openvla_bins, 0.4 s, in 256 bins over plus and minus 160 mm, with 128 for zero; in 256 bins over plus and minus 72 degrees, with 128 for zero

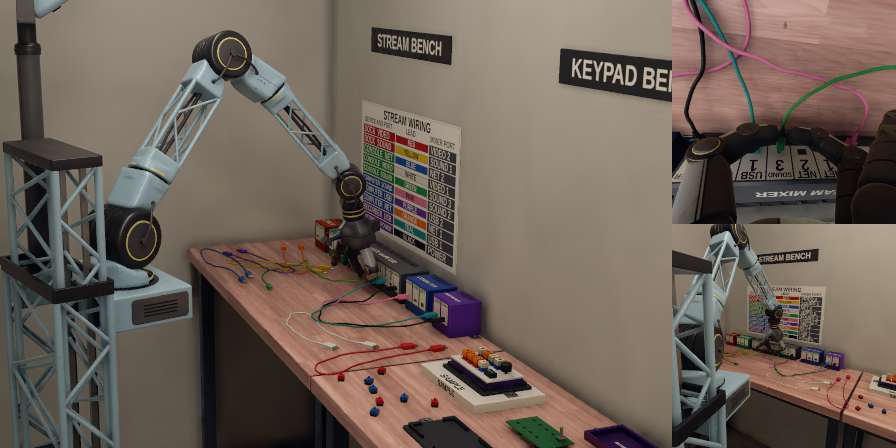R 75 144 2817, 15 92 37, -40 -28 87, 10, tips 0 -18 158, 30 125 157, 0 15 160, -30 125 157. Base. Camera 818, 1 -97 -23

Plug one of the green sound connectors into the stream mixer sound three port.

126 128 128 126 128 130 16 128 128 128 128 128 128 128 128 128 128 128 128 128 128 128
